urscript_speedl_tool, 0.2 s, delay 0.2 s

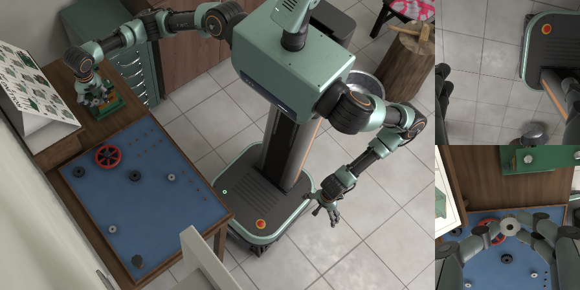R -404 1444 919, 2 100 -1, 81 -1 59, 17, tips 0 -17 145, 12 18 146, -12 17 147. L 429 1732 622, 0 100 0, -72 0 69, 126, tips 0 75 145, 12 -74 147, -12 -74 147. Base. Camera 2446, 2 89 46, 100 -2 0

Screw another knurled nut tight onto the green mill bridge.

speedl(in_tool([0.000, 0.003, -0.001, 0.00, 0.00, 0.00]), a=5) # right
rq_move(251) # right
set_thumb([0.000, -0.006, 0.001]) # right
set_index([0.000, 0.000, 0.000]) # right
set_middle([0.000, 0.000, 0.000]) # right
speedl(in_tool([-0.002, -0.001, 0.000, 0.00, 0.00, 0.00]), a=5) # left
rq_move(0) # left
set_thumb([0.000, 0.000, 0.000]) # left
set_index([0.000, 0.000, 0.000]) # left
set_middle([0.000, 0.000, 0.000]) # left
set_base([-0.034, 0.006, -0.24])
